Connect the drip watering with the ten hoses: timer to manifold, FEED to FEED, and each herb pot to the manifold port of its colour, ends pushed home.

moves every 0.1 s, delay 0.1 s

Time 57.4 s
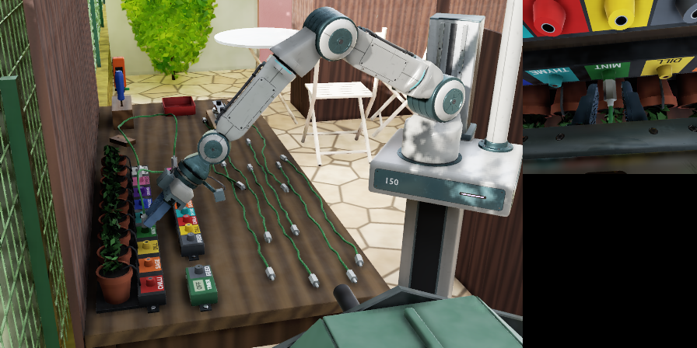C523 R434660561431571486520501402029e538559585

R533465506500497496500
R537464507502493491500
R538466510504489487500
R536469519506486483500
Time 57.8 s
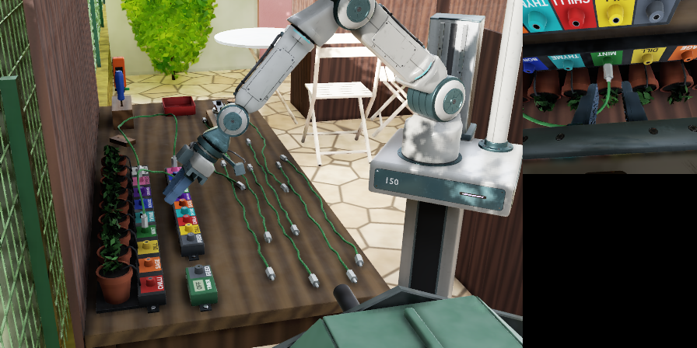C523 R448646564436575483525500403029e549543591

R531475529508484481500
R522484541509484480500
R514494550510484481500
R508500555511483482500
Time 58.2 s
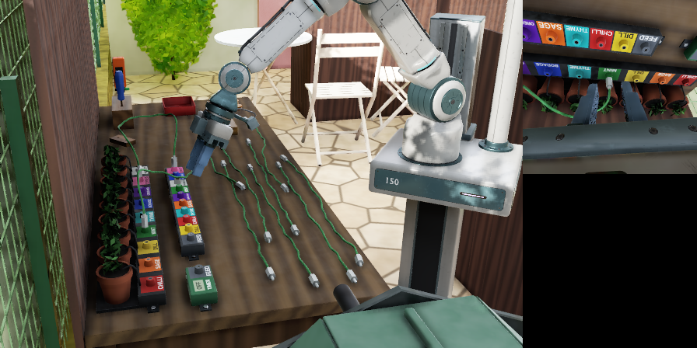C523 R461635575461590481546501411029e555533601

R505503556512483482500
R502504556513484483500
R500506557514484484500
R499506557515484485500
